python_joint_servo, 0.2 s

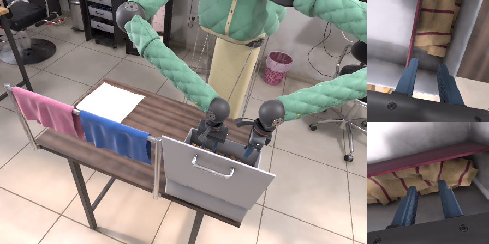R joints 78 -4 -106 80 83 -74 70, 657 309 846, -5 -1 -100, 28 -96 0, 32. L joints 89 75 -114 116 82 -60 -32, 619 449 898, 4 -13 -99, -96 -28 0, 30. Torso joints 781. Camera 1330 587 1653, -62 -38 -69, -60 80 10
right.servo_j([1.365, -0.072, -1.848, 1.388, 1.451, -1.288, 1.214])
right.gripper.move(0.032)
left.servo_j([1.548, 1.311, -1.992, 2.019, 1.429, -1.053, -0.562])
left.gripper.move(0.030)
torso.move(0.781)

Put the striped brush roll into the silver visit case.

right.servo_j([1.343, -0.074, -1.858, 1.370, 1.434, -1.275, 1.205])
